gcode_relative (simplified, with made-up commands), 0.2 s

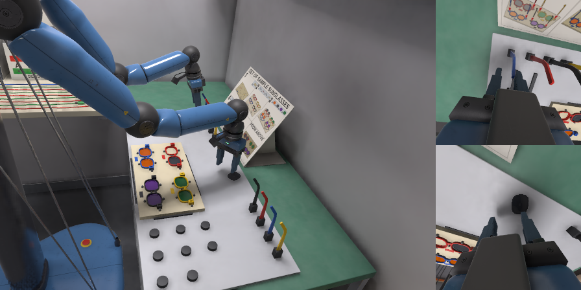R 626 -84 856, 0 0 -100, 59 -80 0, 54. L 614 331 906, 21 0 -98, 0 -100 0, 30. Base. Camera 253 -875 1503, 32 78 -54, 95 -30 13

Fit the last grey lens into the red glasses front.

T1 G91 G1 X20.9 Y-10.2 Z-0.8 A0.1 B0.5 C-6.8 S53.8
